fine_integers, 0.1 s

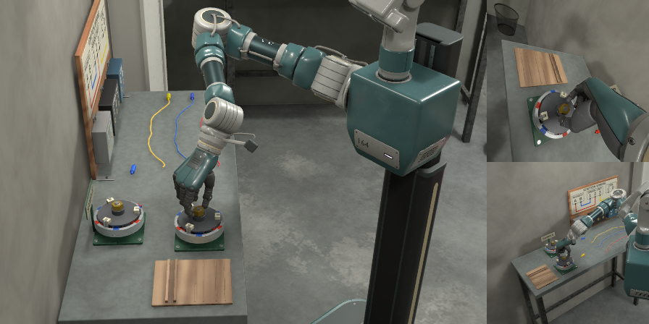R 486 -182 82, 0 -1 -100, 99 14 -1, 18, tips 15 24 124, 15 71 125, 6 43 74, -10 40 66, -21 39 60. Base. Camera 1256 846 1063, -55 -62 -55, -75 66 1
48620,-18221,8229,20555,23730,-134,1791,1467,2405,12417,1497,7058,12488,649,4336,7407,-1003,4024,6576,-2117,3862,5969,0,0,0

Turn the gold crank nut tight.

48716,-18318,8275,18126,25747,13,1285,1462,2750,12417,1494,6784,12488,644,4348,7430,-1008,4014,6573,-2086,3867,5976,7,2,-1
